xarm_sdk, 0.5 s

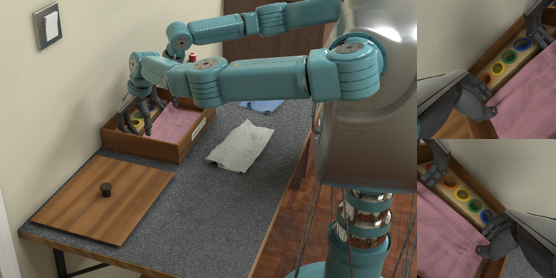R 630 -98 43, -34 0 -94, 94 0 -34, 26, tips 15 26 125, 21 67 125, 4 67 125. L 632 84 43, -34 1 -94, -94 0 34, 26, tips 15 -26 124, 21 -67 125, 4 -67 124. Base. Camera -9 1256 845, 30 -80 -53, -93 -36 1
right.set_servo_cartesian([629.5, -98.4, 42.6, -160.3, 0.1, 89.8])
right.set_gripper_position(232)
right.move_thumb(15.3, 25.9, 124.5)
right.move_index(20.9, 67.2, 125.4)
right.move_middle(4.3, 67.0, 124.7)
left.set_servo_cartesian([631.6, 84.1, 43.4, 160.2, 0.3, -90.3])
left.set_gripper_position(234)
left.move_thumb(14.9, -25.9, 124.3)
left.move_index(20.9, -67.3, 125.3)
left.move_middle(4.1, -67.4, 124.1)
base.move(0.0, 0.0, 0.0)

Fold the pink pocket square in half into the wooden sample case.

right.set_servo_cartesian([634.5, -99.5, 53.9, -161.0, 0.1, 89.3])
right.set_gripper_position(269)
right.move_thumb(15.3, 26.0, 124.5)
right.move_index(21.1, 67.7, 124.9)
right.move_middle(3.3, 75.7, 127.8)
left.set_servo_cartesian([635.7, 84.0, 54.7, 161.0, 0.3, -90.2])
left.set_gripper_position(272)
left.move_thumb(14.8, -26.0, 124.3)
left.move_index(21.1, -67.5, 126.2)
left.move_middle(4.0, -76.3, 127.1)
base.move(-0.1, 0.2, 0.0)
